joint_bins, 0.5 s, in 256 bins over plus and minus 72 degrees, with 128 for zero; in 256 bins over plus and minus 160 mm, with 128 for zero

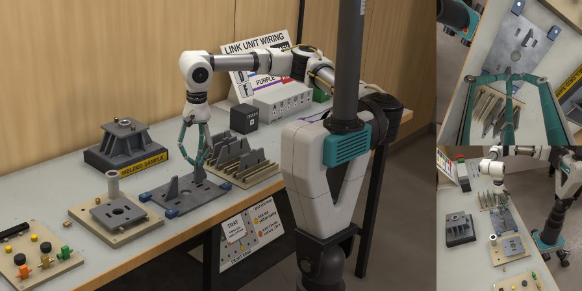R joints 98 24 -89 93 -88 94 -116, 506 4 86, 1 -2 -100, 100 9 1, 3, tips 0 -13 199, 5 2 198, -4 2 198. Torso joints 306. Base. Camera -667 916 868, 69 -58 -44, -64 -77 2

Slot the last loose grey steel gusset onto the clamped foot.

126 128 127 128 126 127 129 17 128 128 128 128 128 128 128 128 128 128 128 128 128
